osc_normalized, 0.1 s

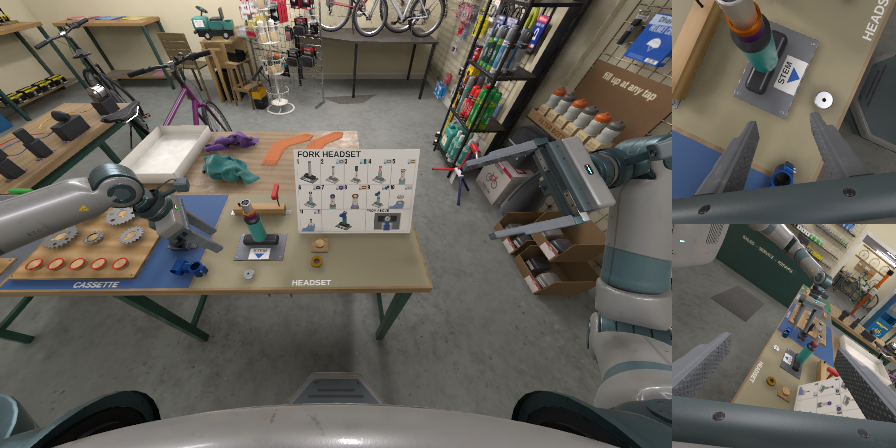R 432 -272 390, -9 96 -27, 89 19 40, 128. L 519 359 142, 19 -27 -94, -84 -54 -1, 64. Base. Head 0 50. Camera 131 0 675, 64 0 -77, 0 -100 0

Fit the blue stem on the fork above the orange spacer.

[0.000, 0.000, 0.000, 0.000, 0.000, 0.000, -1.00, -0.031, 0.092, -0.065, 0.083, 0.031, -0.177, 0.00, 0.000, 0.000, 0.000, 0.000, 0.000]
